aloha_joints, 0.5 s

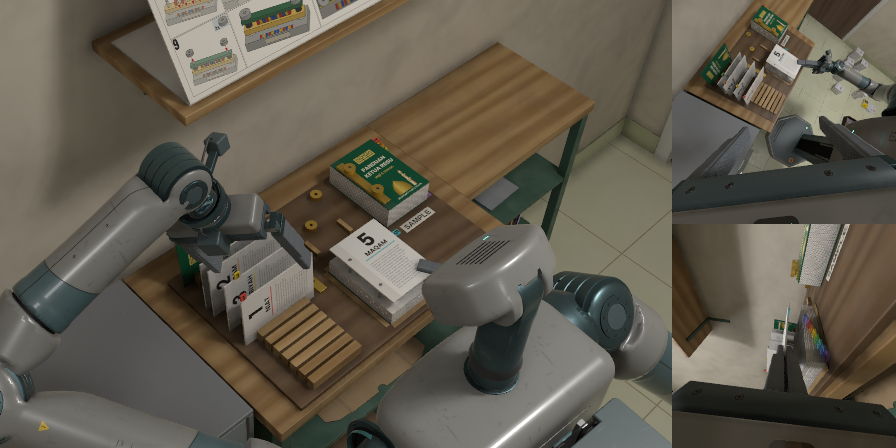R joints -37 35 16 127 -55 24 3, 437 -314 79, 83 56 1, 0 1 -100, 2. L joints 108 42 -65 121 125 -86 41, 416 86 418, -4 -45 -89, -74 -59 33, 128. Torso joints 731. Base. Camera -319 631 1512, 49 -46 -74, -65 -76 5
[1.885, 0.734, -1.137, 2.108, 2.189, -1.505, 0.711, 1.00, -0.653, 0.614, 0.286, 2.222, -0.962, 0.424, 0.061, 0.02, 0.731, 0.000, 0.000, 0.000]

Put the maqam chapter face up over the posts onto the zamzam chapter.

[1.885, 0.734, -1.137, 2.107, 2.189, -1.505, 0.711, 1.00, -0.642, 0.592, 0.276, 2.195, -0.960, 0.450, 0.035, 0.11, 0.731, 0.000, 0.000, 0.000]
